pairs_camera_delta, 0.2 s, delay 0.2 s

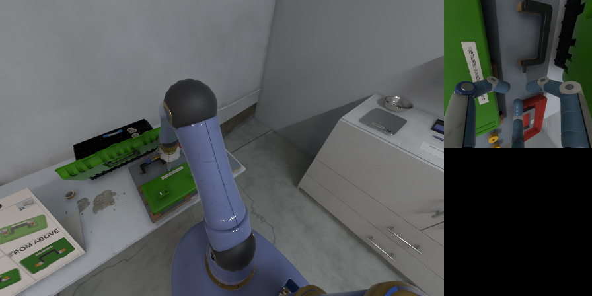R -255 55 828, -25 36 90, -6 -93 36, 29, tips 0 -23 133, 20 11 133, -20 11 132. Base. Camera 725, 0 -68 -73

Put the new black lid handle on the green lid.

position x=-42 y=+15 z=+13 rotation rx=-0.1 ry=+0.1 rz=+0.0 grip=+1 index index_x=+0 index_y=+0 index_z=+0 middle middle_x=+0 middle_y=+1 middle_z=+0
